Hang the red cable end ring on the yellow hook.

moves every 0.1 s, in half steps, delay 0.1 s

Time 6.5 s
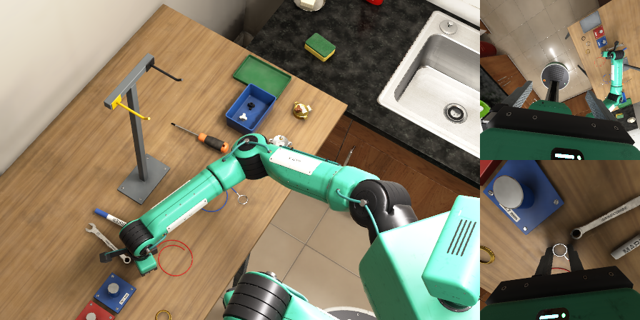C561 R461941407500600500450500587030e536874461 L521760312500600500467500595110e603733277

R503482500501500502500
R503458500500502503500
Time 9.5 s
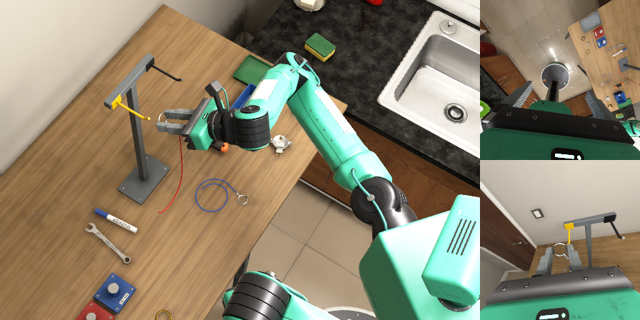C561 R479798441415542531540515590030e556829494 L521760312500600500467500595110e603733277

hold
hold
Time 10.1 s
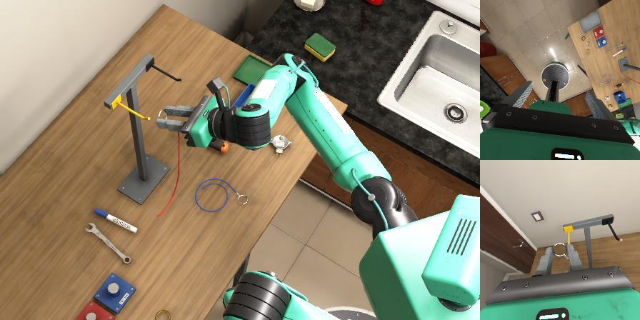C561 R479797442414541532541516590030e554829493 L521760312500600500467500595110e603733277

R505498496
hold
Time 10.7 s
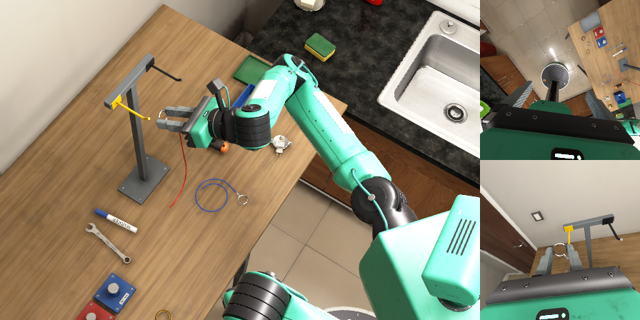C561 R479797442414541532541516590030e554829493 L521760312500600500467500595110e603733277

hold
hold
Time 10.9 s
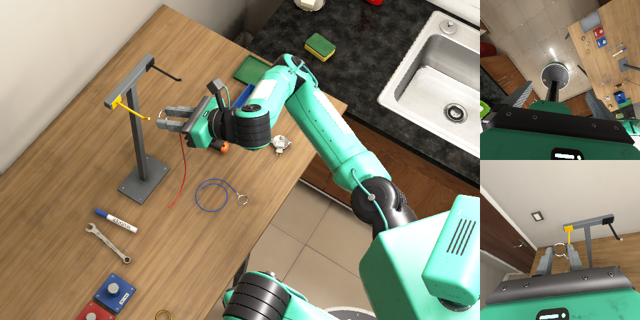C561 R479797442414541532541516590030e554829493 L521760312500600500467500595110e603733277

hold
hold
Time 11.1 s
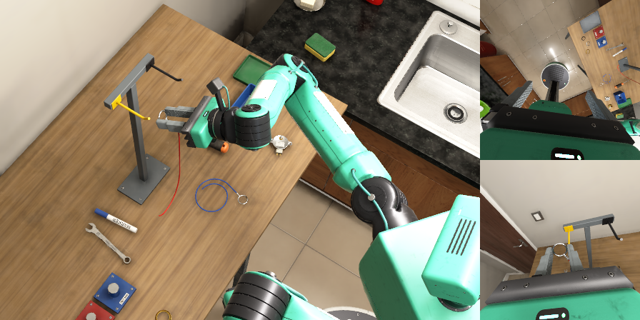C561 R479797442414541532541516590030e554829493 L521760312500600500467500595110e603733277

hold
hold
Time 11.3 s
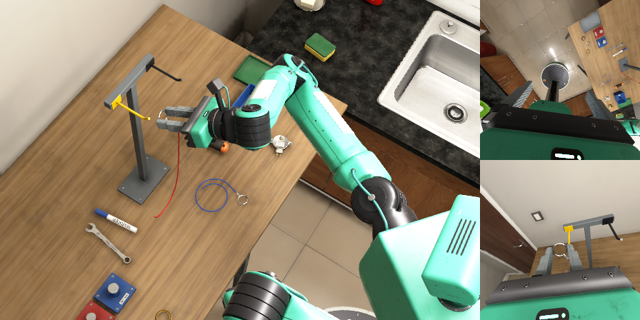C561 R479797442414541532541516590030e554829493 L521760312500600500467500595110e603733277

hold
hold
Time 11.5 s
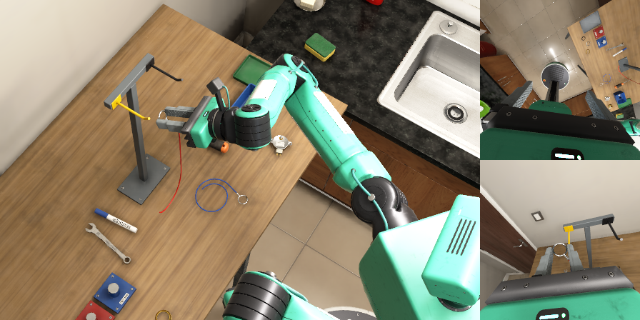C561 R479797442414541532541516590030e554829493 L521760312500600500467500595110e603733277

hold
hold
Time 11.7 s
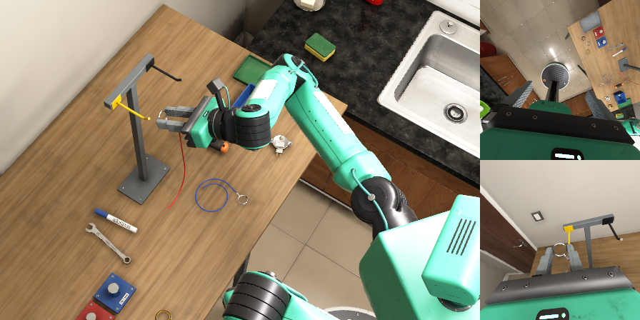C561 R479797442414541532541516590030e554829493 L521760312500600500467500595110e603733277

hold
hold
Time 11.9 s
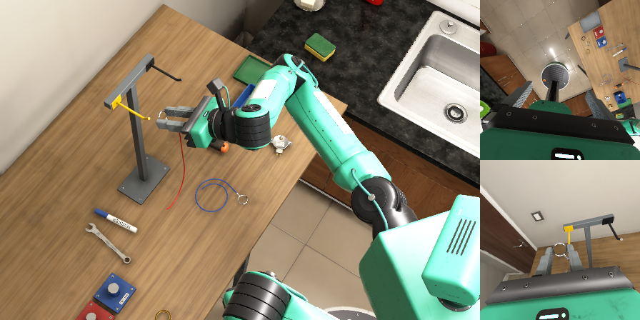C561 R479797442414541532541516590030e554829493 L521760312500600500467500595110e603733277

hold
hold
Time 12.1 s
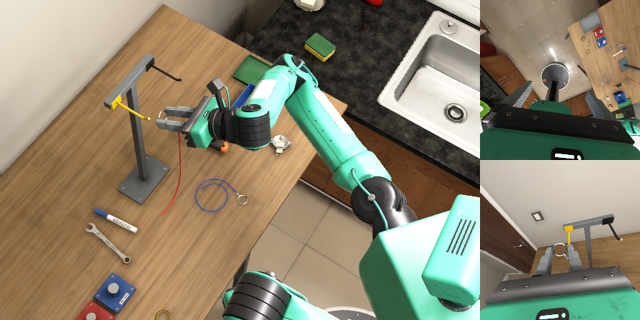C561 R479797442414541532541516590030e554829493 L521760312500600500467500595110e603733277

hold
hold
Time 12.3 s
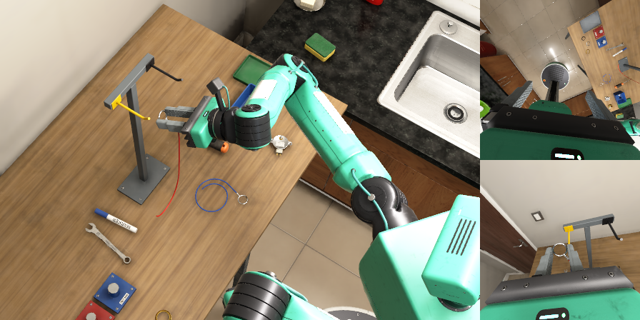C561 R479797442414541532541516590030e554829493 L521760312500600500467500595110e603733277

hold
hold
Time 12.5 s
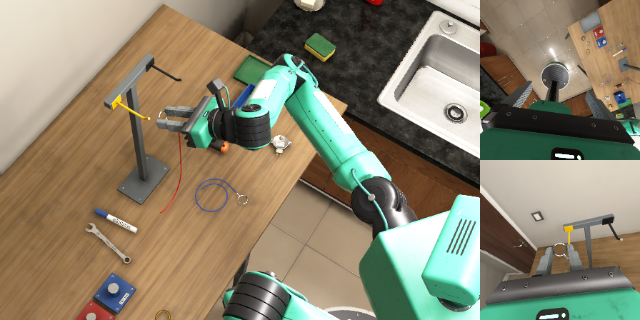C561 R479797442414541532541516590030e554829493 L521760312500600500467500595110e603733277

hold
hold
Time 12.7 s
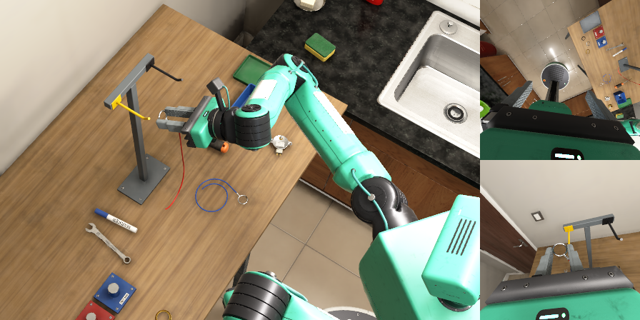C561 R479797442414541532541516590030e554829493 L521760312500600500467500595110e603733277

hold
hold
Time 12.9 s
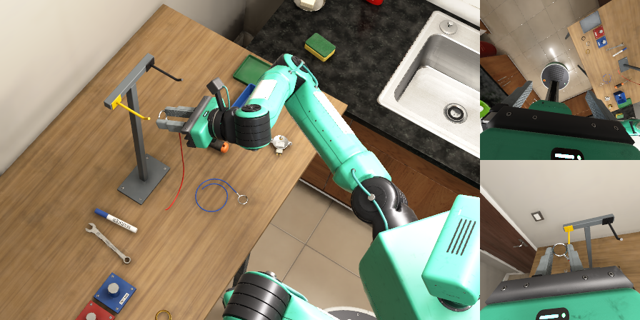C561 R479797442414541532541516590030e554829493 L521760312500600500467500595110e603733277

hold
hold
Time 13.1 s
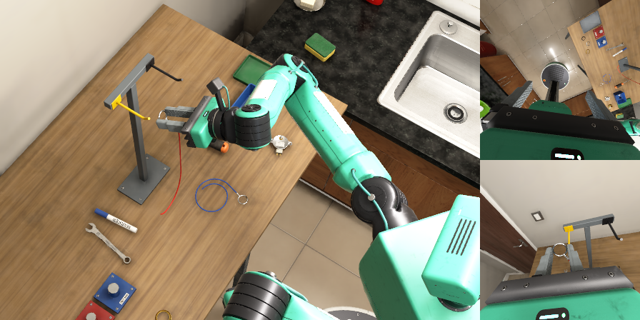C561 R479797442414541532541516590030e554829493 L521760312500600500467500595110e603733277

hold
hold
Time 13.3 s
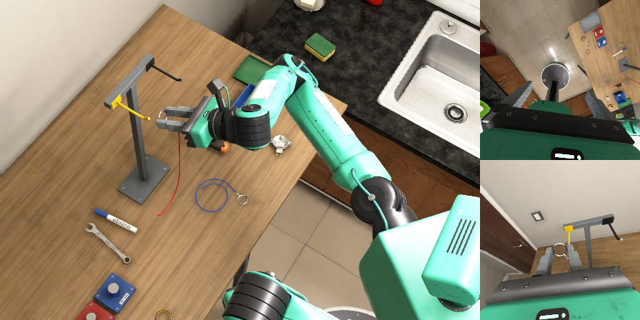C561 R479797442414541532541516590030e554829493 L521760312500600500467500595110e603733277

hold
hold
